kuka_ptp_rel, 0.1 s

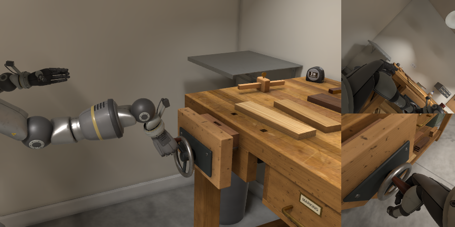R joints 65 -16 25 69 164 76 -111, 802 -150 808, 35 66 -67, 35 -75 -56, 0, tips 13 11 104, 19 18 74, 4 27 62, -8 25 56, -15 24 58. L joints -11 36 19 137 90 -12 39, 506 229 1004, 47 -88 4, -87 -47 -13, 81, tips 13 10 103, 18 -89 104, 3 -89 105, -11 -90 102, -24 -88 86. Torso joints 177. Camera 365 -1137 1335, 38 86 -35, 91 -41 -1

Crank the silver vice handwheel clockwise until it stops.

R: PTP_REL {A1 0.49, A2 0.77, A3 2.20, A4 -1.89, A5 0.01, A6 -1.56, A7 -1.75}
R: SET_ring({ring_x -0.3, ring_y 2.1, ring_z -1.4})
L: PTP_REL {A1 0.13, A2 0.07, A3 -0.18, A4 -0.11, A5 -0.31, A6 0.05, A7 0.28}
